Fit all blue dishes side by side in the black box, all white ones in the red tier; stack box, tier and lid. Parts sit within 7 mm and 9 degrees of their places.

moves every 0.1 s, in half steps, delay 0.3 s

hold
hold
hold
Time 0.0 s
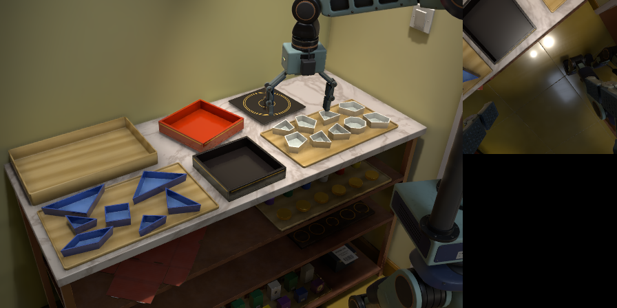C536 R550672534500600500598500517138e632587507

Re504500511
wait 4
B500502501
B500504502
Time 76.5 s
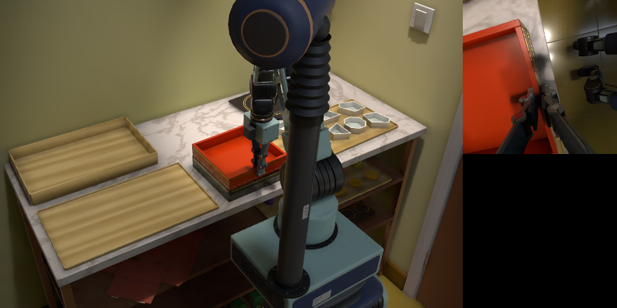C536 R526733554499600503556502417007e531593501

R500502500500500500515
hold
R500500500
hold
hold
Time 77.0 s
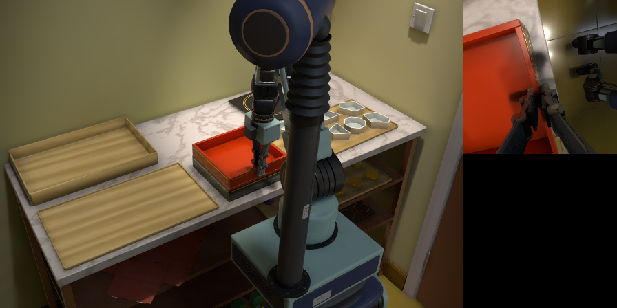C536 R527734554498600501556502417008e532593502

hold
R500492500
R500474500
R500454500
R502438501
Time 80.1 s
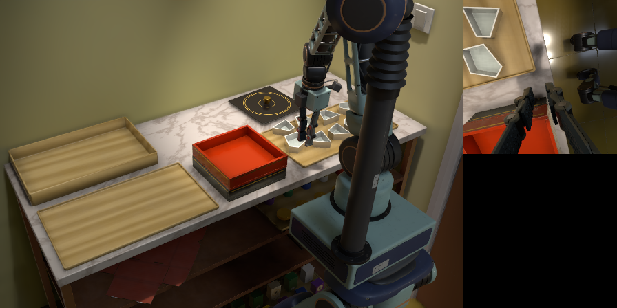C536 R565720578498600501556502417023e574589516

B500464500
B500465500
B500467500
B499470500
B499473500
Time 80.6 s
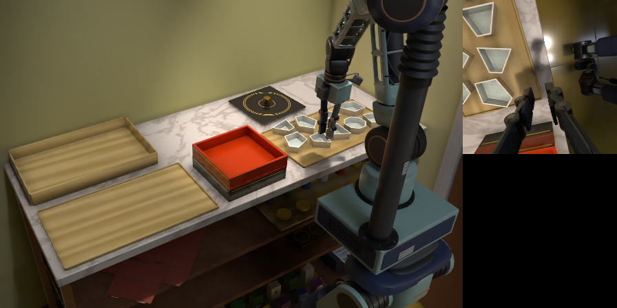C536 R583720589498600501556502417023e592589527

B500476500
B500477500
B500480500
B500484500
B500487500
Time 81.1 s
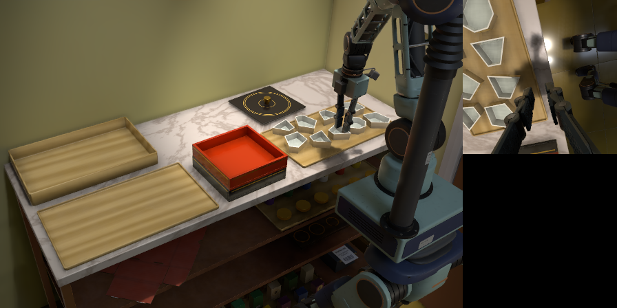C536 R596720598498600501556502417023e606589536

B500490500
B500494500
hold
hold
R493502521498494499500
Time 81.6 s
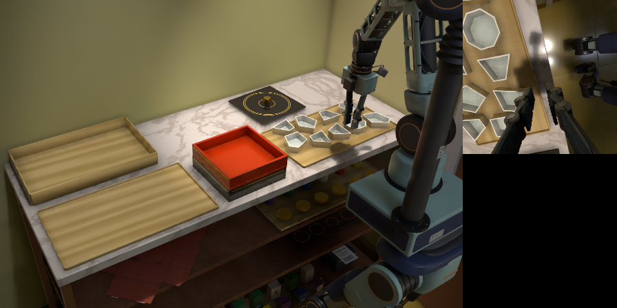C536 R604720603498600501556502417023e613589541

R487504544497488497491
R481518570494480495500
R476534586492474494500
R473552592492474494500
R474560588495474493500
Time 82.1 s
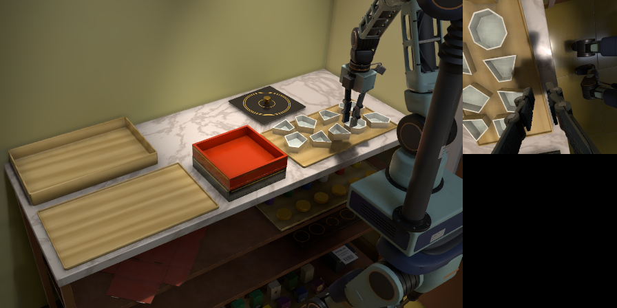C536 R602721608499600500560501420022e611590545

R479550566498480496500
R486536548500486497500
R494518526501492498500
hold
hold
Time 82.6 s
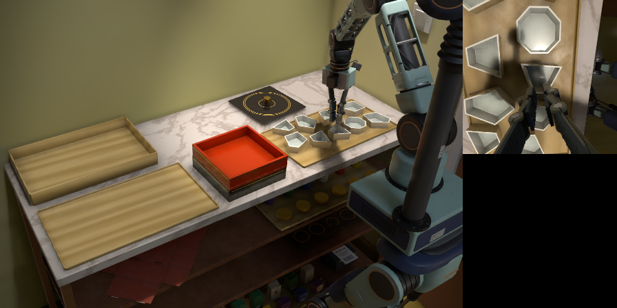C536 R596733630506600493576491436014e600607569

hold
R499510502
R499520502
R499530502
R500534500
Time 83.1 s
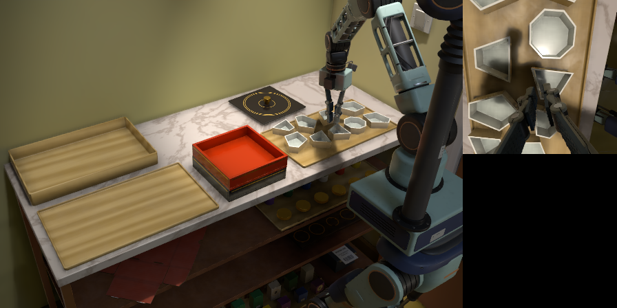C536 R595735633507600494579491439014e599610571

R500530500
R500522500
R501516498
R500512500
hold
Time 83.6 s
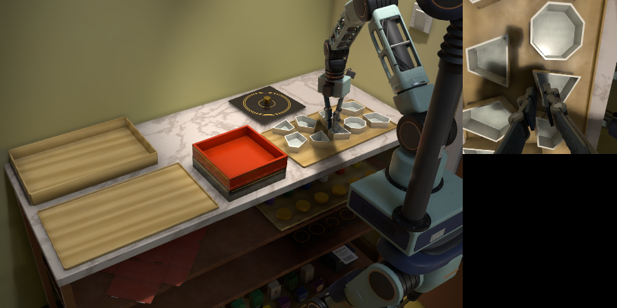C536 R595743634506600494579491439014e598613575

hold
R500500500500500500487
hold
hold
hold
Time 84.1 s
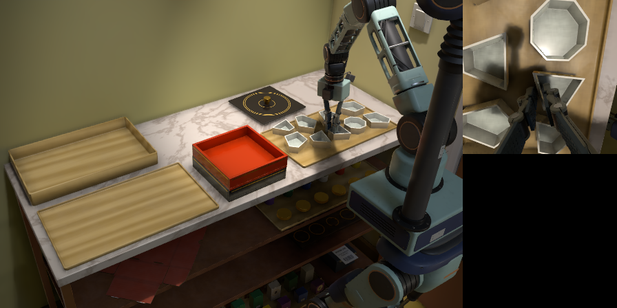C536 R595746634506600494579491439014e598615576

hold
hold
hold
hold
R500482500
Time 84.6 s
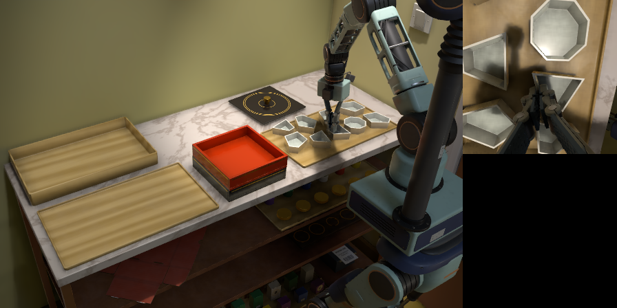C536 R595746634506600494579491439002e598615576

R500460500
R495432496
R485414490
R463410479500498500500
R441420467
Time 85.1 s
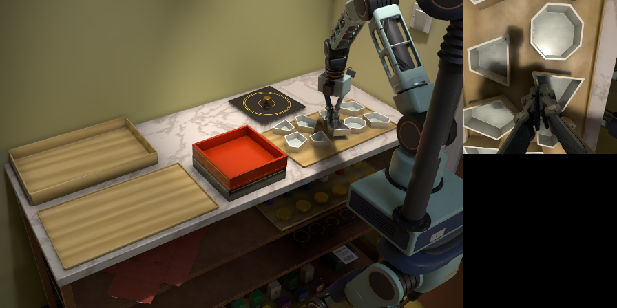C536 R595740634506600494579491439002e598612574

R426446454498498499500
R414470447498498499500
R405486445498496499500
R407496446
R404500444499498502500
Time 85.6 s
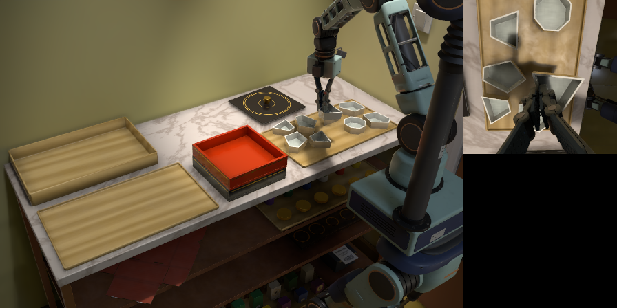C536 R580720625507600495579492440002e598602560

R405500442500496503500
R405500442
R404500444500498500500
R404504444498496499500
R405506445
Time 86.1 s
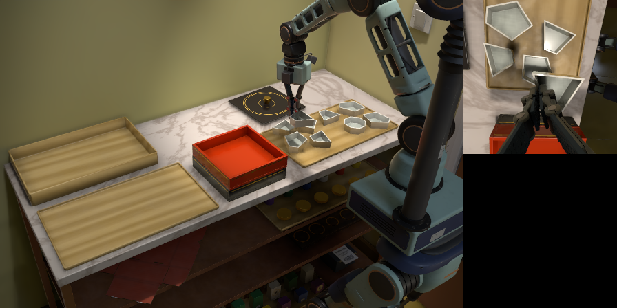C536 R555719609507600495581491442002e589601552

R410510446500498503500
R419514451500498503500
R438512462
R462506477500498500500
R482502490
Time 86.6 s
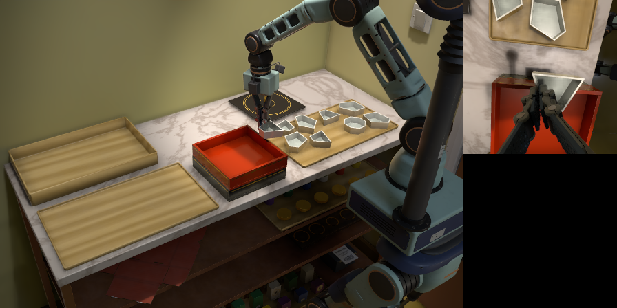C536 R529720594507600495583491444002e578605546

R494500498499500502500
hold
hold
R503504500
R504510498
